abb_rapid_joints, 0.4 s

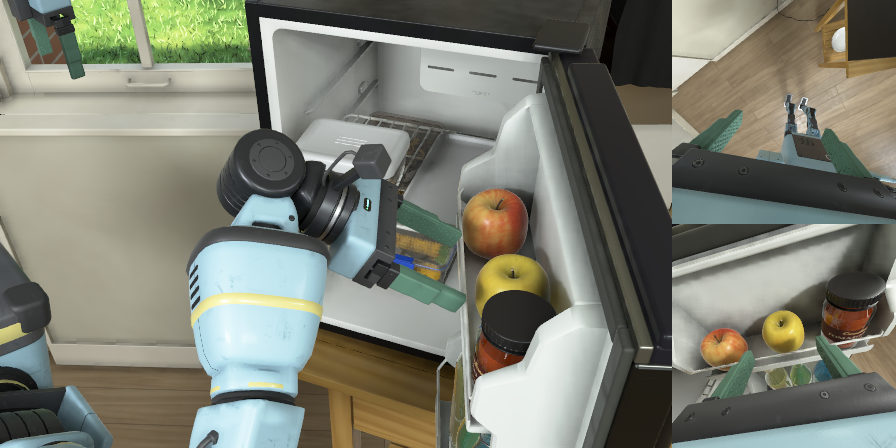R joints 155 66 -103 109 -120 107 69, 432 -491 1425, 60 -63 -50, -72 -69 0, 85. L joints 163 38 -110 84 -44 115 -132, 351 252 1430, 0 0 -100, 0 -100 0, 110. Torso joints 505. Camera 15 -830 1906, 49 61 -62, 75 -66 -4
T_ROB_R: MoveAbsJ [155.3,66.3,-103.2,109.4,-120.1,107.2,68.6], vmax, fine, tool0;
T_ROB_R: g_MoveTo 84.9;
T_ROB_L: MoveAbsJ [162.7,38.5,-110.0,84.3,-43.9,115.0,-132.3], vmax, fine, tool0;
T_ROB_L: g_MoveTo 110.0;
Set_torso [505.0];

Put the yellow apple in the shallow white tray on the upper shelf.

T_ROB_R: MoveAbsJ [153.0,68.3,-107.3,106.1,-123.6,99.9,67.2], vmax, fine, tool0;
T_ROB_L: MoveAbsJ [162.6,38.5,-110.0,84.3,-43.9,115.0,-132.3], vmax, fine, tool0;
